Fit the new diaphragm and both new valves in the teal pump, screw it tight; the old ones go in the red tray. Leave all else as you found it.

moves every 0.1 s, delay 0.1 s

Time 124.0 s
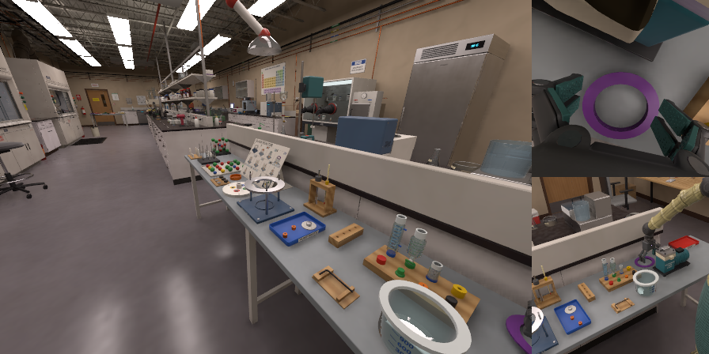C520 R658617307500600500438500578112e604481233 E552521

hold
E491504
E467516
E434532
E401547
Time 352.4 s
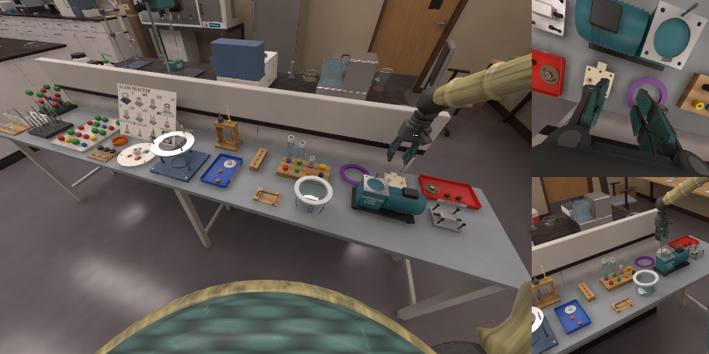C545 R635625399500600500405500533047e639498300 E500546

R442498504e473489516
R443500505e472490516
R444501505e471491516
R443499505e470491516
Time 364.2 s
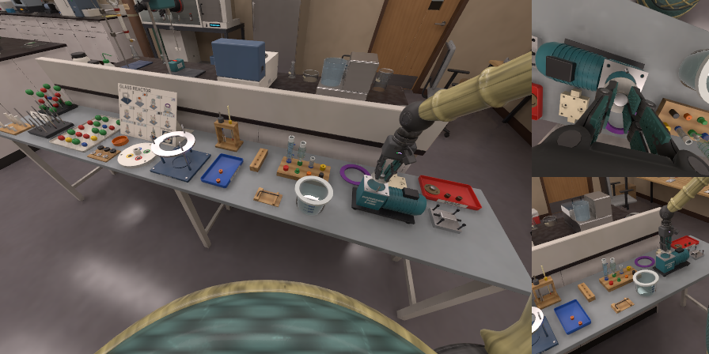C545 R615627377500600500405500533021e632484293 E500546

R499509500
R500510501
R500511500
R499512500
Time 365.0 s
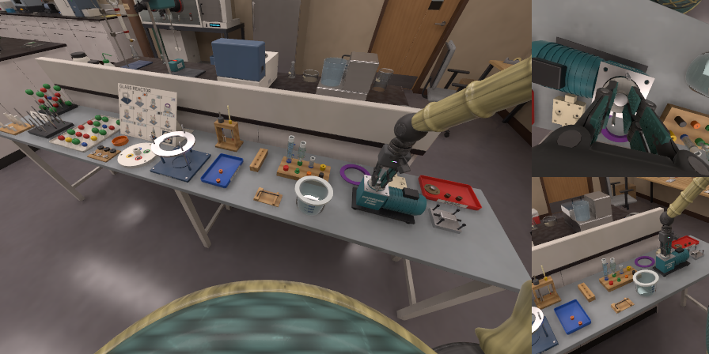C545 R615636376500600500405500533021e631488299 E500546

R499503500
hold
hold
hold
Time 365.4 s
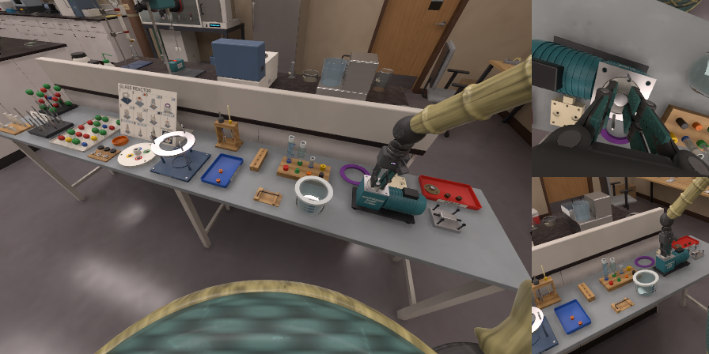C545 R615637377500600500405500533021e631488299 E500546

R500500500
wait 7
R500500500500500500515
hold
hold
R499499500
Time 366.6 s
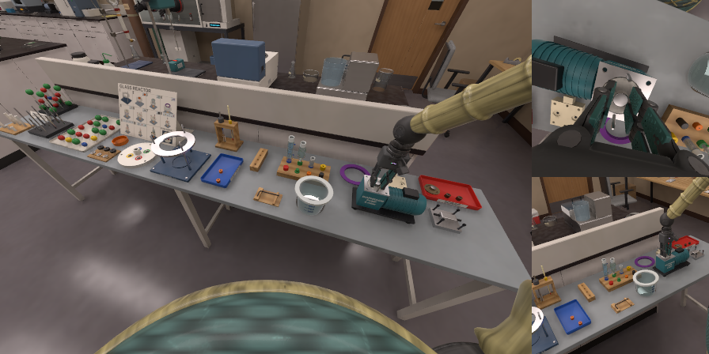C545 R615637377500600500405500533034e631488299 E500546

hold
hold
hold
R500489499
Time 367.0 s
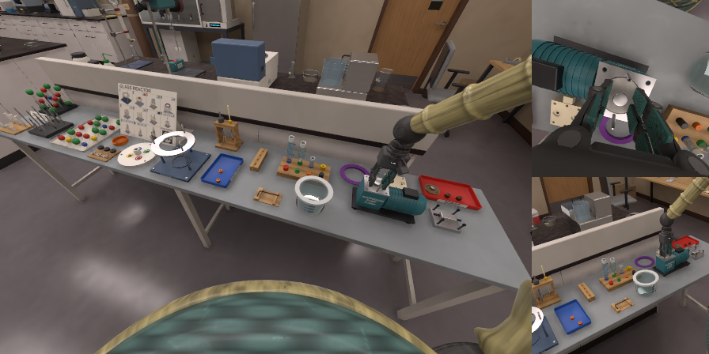C545 R615637377500600500405500533036e631488299 E500546

R502479500500500500540
R512474507500500500540
R525477515500500500540
R537487522500500500540e519513494
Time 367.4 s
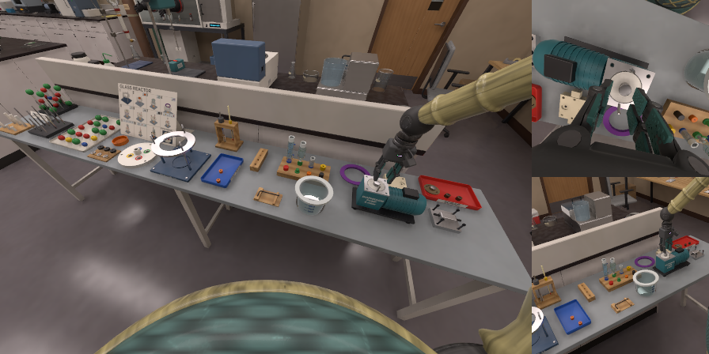C545 R619628379500600500405500533036e633486295 E500546

R543496526500500500540e521520502
R545501527499500500540e519523507
R545503527500500499540e517524510
R543510526500500499535e515527513
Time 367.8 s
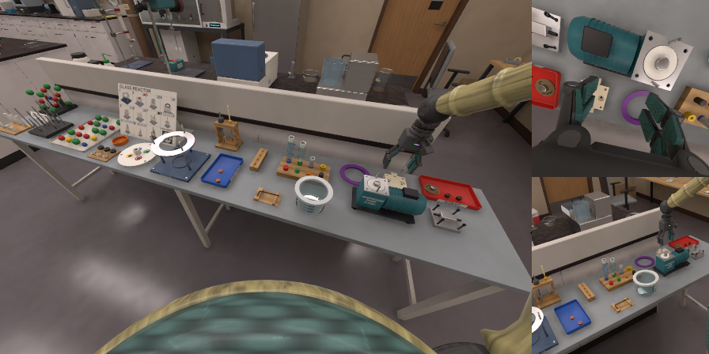C545 R637627390499600499405500533082e641493295 E500546

R541519525e513529517
R534532521e511532520
R527541516
R517544510
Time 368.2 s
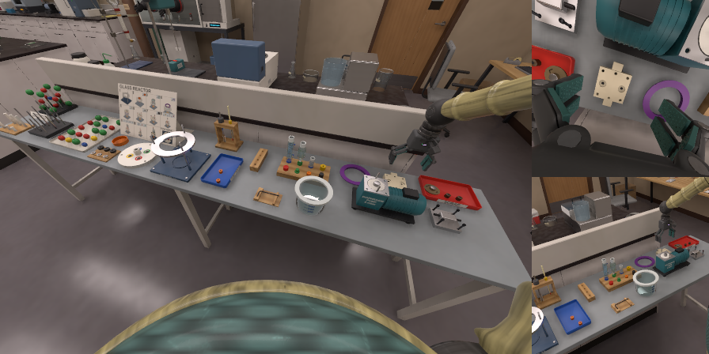C545 R653637400499600499405500533112e647507302 E500546

R510543506
R503538503
R500531501e502518510
R499522500
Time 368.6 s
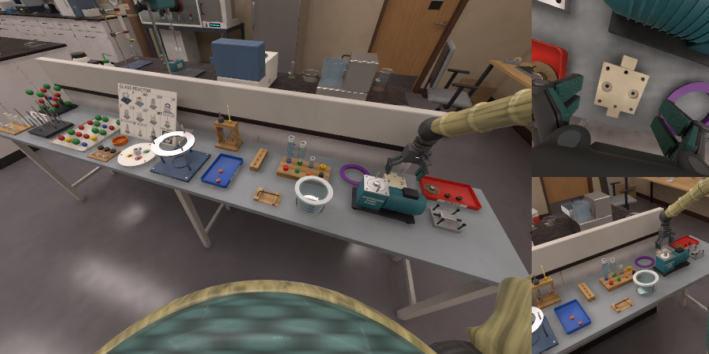C545 R658655402500600499405500533112e648519310 E500546

R499514500
R499506500
hold
R499499499
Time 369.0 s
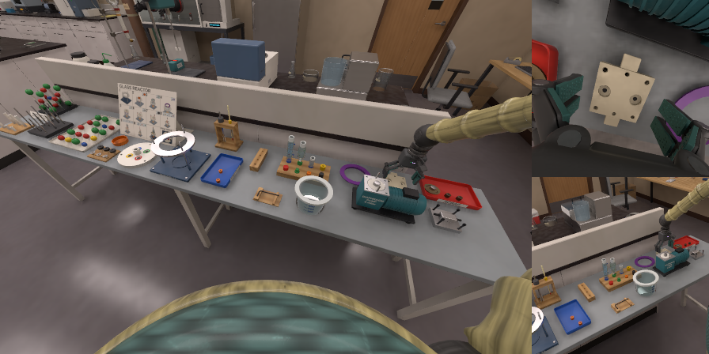C545 R658660402500600499405500533112e649523312 E500546

hold
hold
hold
R499506500
R500513499501501500500
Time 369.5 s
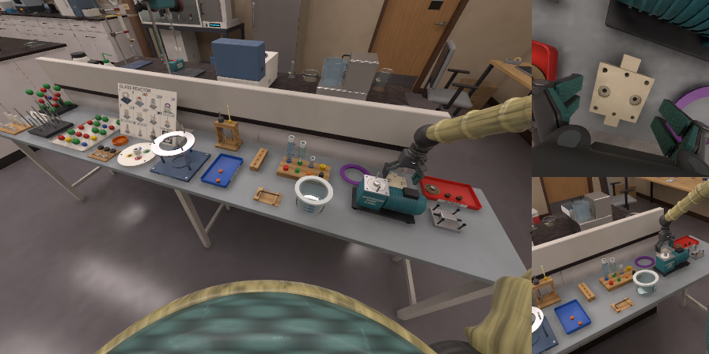C545 R658660402500600500405500533112e649523312 E500546

R500516499
R500515499
R499511500
R499508500
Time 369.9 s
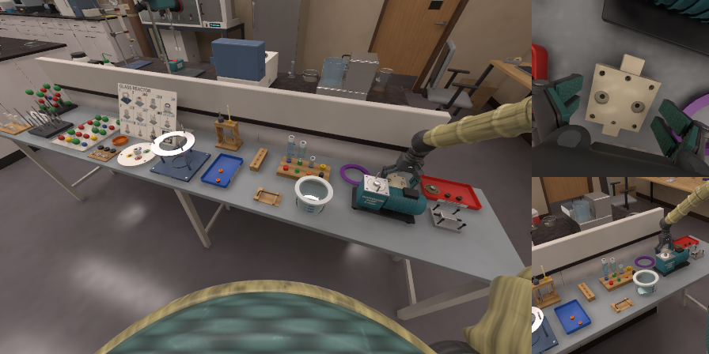C545 R658666402500600500406500533112e649526314 E500546

hold
hold
R499499500500500500467
hold
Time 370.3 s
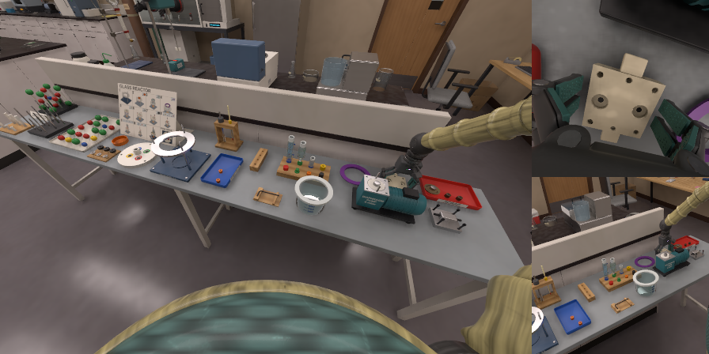C545 R658668402500600500406500533112e649527315 E500546

hold
hold
hold
hold
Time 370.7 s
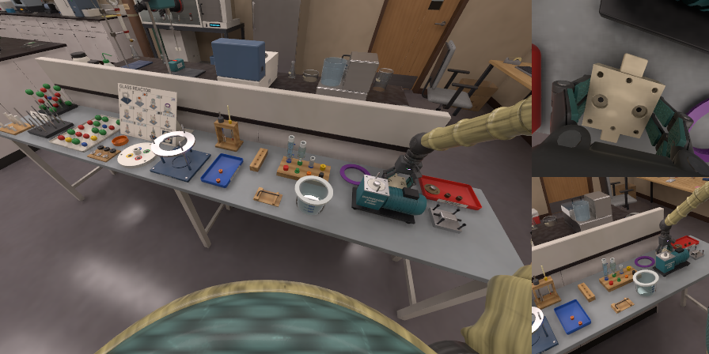C545 R658668402500600500406500533090e649527315 E500546

R499488500
R499474499e502485489
R499458500e502477483
R499447499e500472481
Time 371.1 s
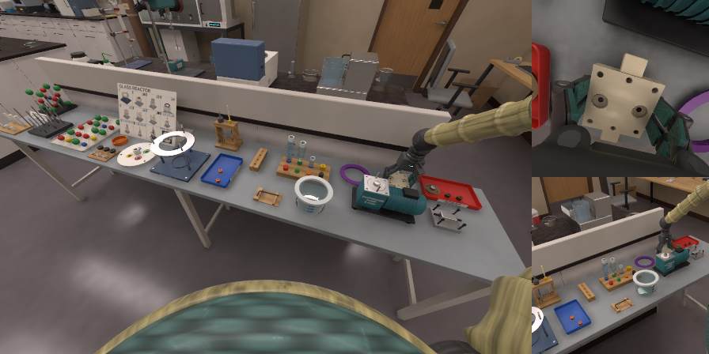C545 R658662402500600500406500534090e649524313 E500546

R496443498e497469480
R492444496e496469480
R485447492e493467479
R477452487e491466479
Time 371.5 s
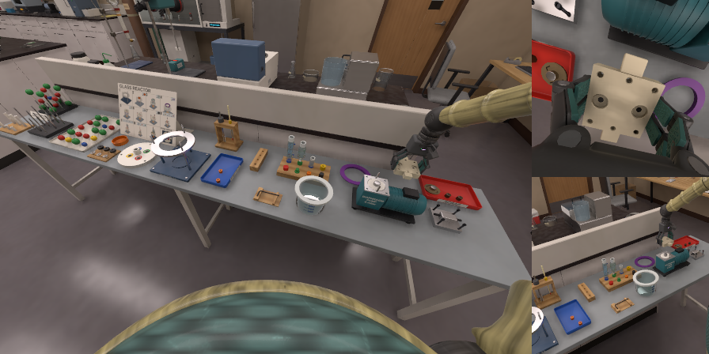C545 R656639401500600501406500534090e648512304 E500546

R467461482e488467481
R459471479e486469483
R454484476e483472488
R452493475e483476492
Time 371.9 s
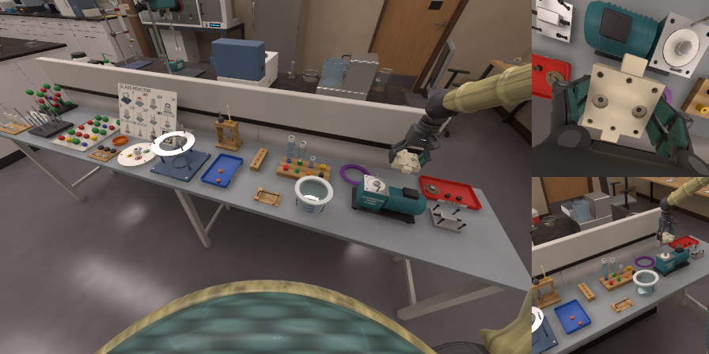C545 R641625393500600501406500534090e643497296 E500546

R453497475e483479494
R457498477e483482496
R465501481e485487498
R473504485e489492501
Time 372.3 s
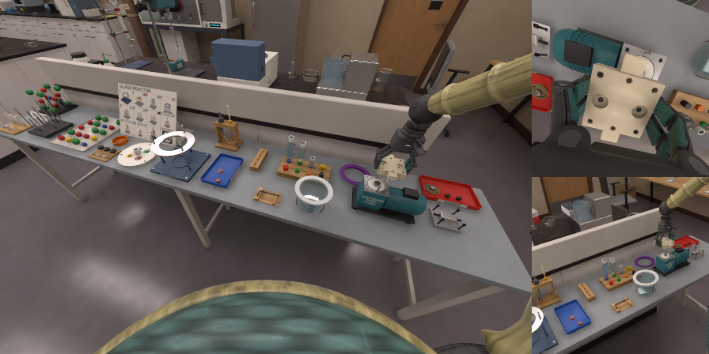C545 R622624383500600500406500533090e636487293 E500546

R485507491e495498504
R494508497e498502506
R498506499500501500500e500503504
Re500502501
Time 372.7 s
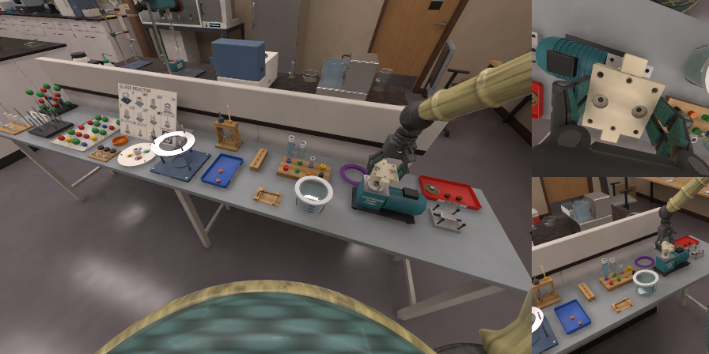C545 R617628380500600500406500534090e632486295 E500546

hold
hold
R500498500
hold
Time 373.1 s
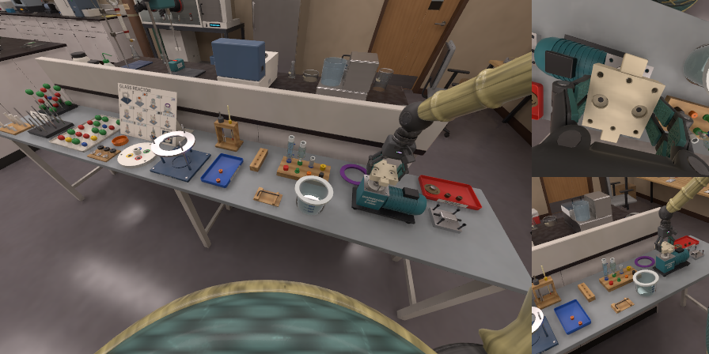C545 R617628380500600500406500534090e632486295 E500546

hold
hold
R496500495
R494502491500499500500
R495501491
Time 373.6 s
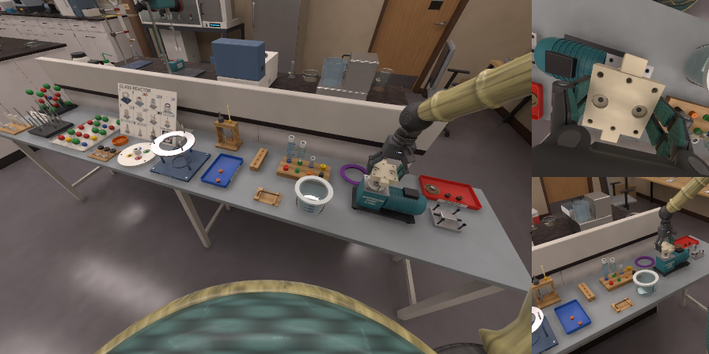C545 R616628379500600500406500534090e632486295 E500546

R496501493
R497503496
R498506499
R499509500
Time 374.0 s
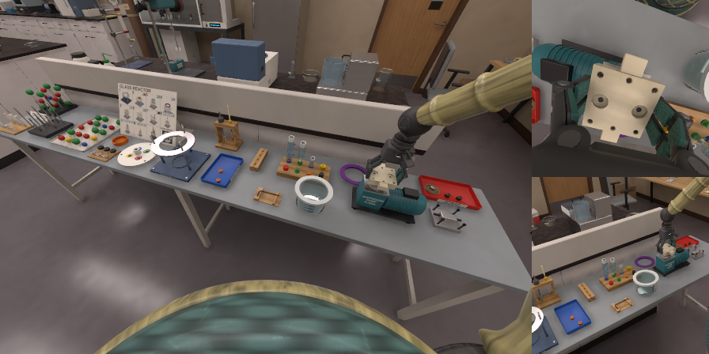C545 R615630376500600500406500533090e631485295 E500546

R500511500
R500511500
R499510500
R499509500
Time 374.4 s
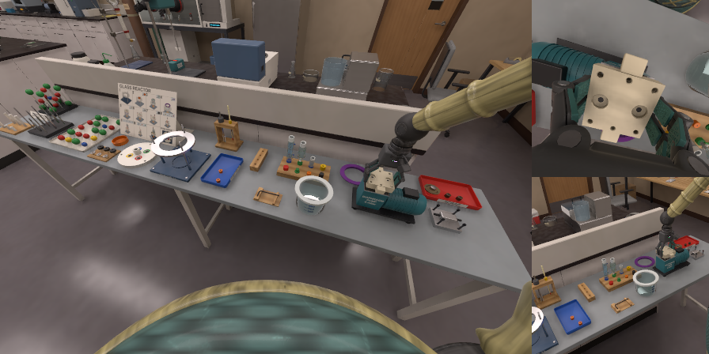C545 R615635376500600500406500533090e631487298 E500546

R500507500
hold
hold
hold
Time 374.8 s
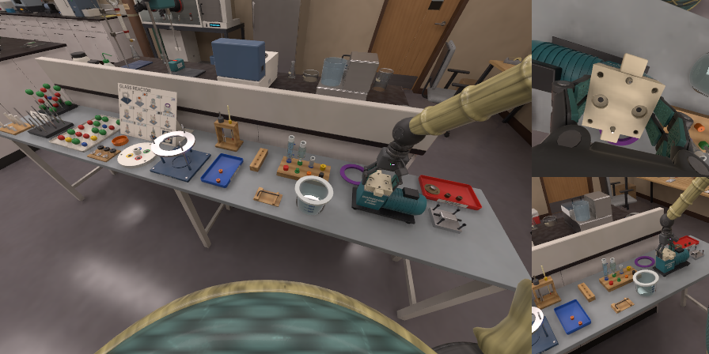C545 R615638376500600500406500533090e631489300 E500546

hold
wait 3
R499500500500500500513
hold
hold
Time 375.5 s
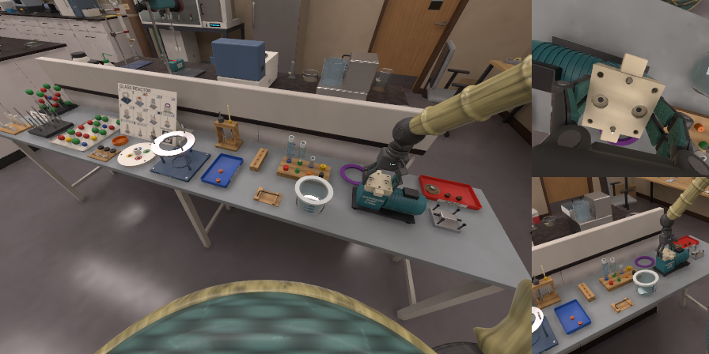C545 R615638376500600500406500533094e630489300 E500546

hold
hold
R500499500
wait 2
R499488499
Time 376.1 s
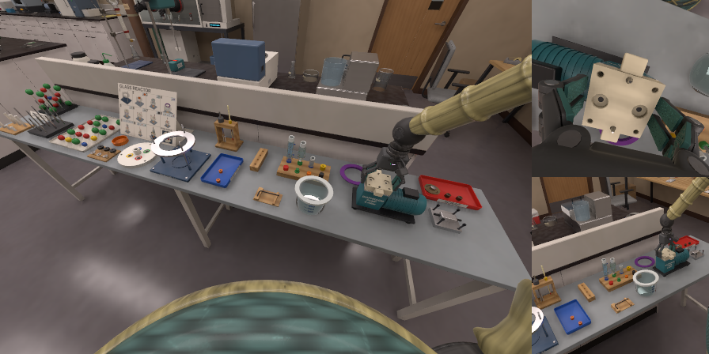C545 R615638376500600500406500533103e631489300 E500546

R497476500500500500460
R488466502500500500460
R476465504500500500460e489484488
R461477508500500500464e481487501
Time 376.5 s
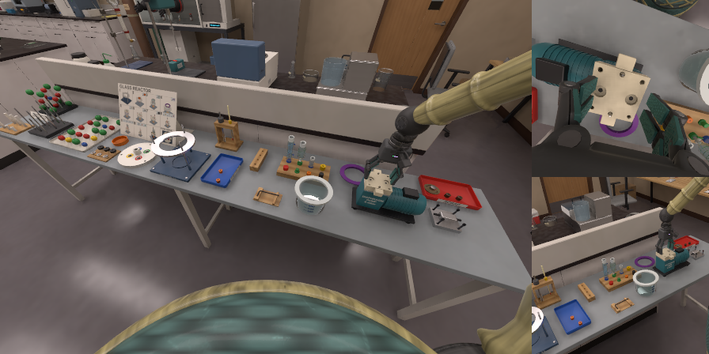C545 R611628377500600500406500533068e629484296 E500546

R451491510e472491515
R447500511e467494522
R446500511e467495522
R446500510e467497522
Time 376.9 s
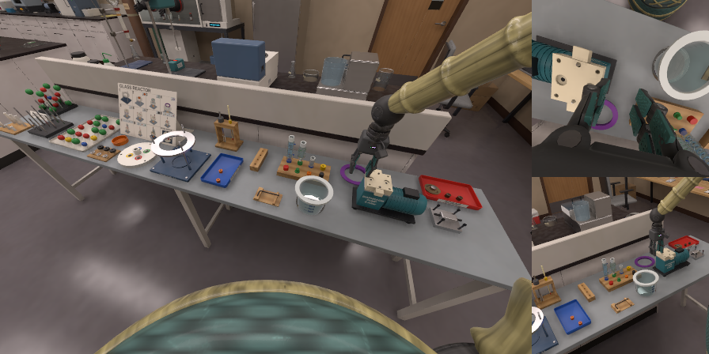C545 R591624381500600500406500533046e618479300 E500546

R446499510e467498520
R446500510e467499519
R446500511e466500518
R446500511e466501518
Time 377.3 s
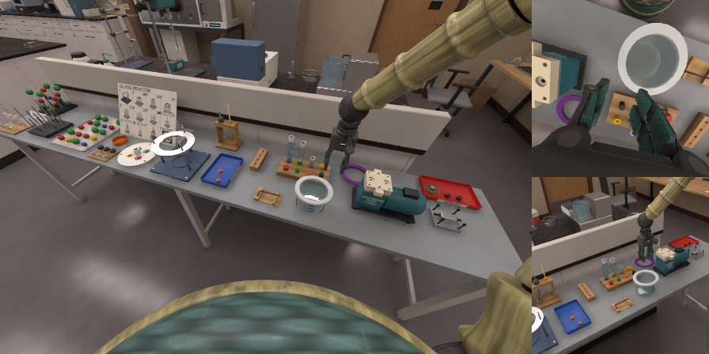C545 R567624385500600500406500533046e602478309 E500546

R446499511e466502517
R446499511e466503516
R447500510e466504515
R447500511e466505514
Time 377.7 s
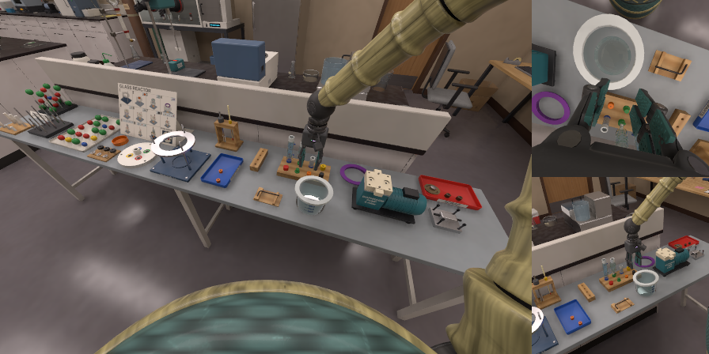C545 R544623390500600500406500533046e586479317 E500546

R447500511500499500500e465506514
R447499511e465506513
R446499510e466507512
R446500510501500501500
